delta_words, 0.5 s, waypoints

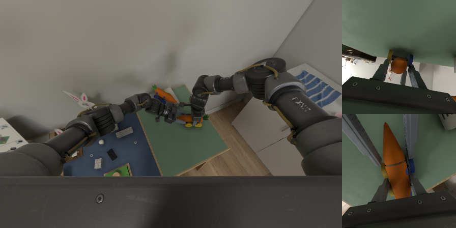R 140 731 408, 0 100 0, 2 0 100, 53. L 74 718 413, 83 55 -2, 2 1 100, 52. Base. Head 0 58. Camera 770, 0 85 52, 100 0 0

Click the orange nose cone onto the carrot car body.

R down 1 L left 20 up 30 away 1 tipaway 19 cw 3 tipleft 7 close 40 B500500500
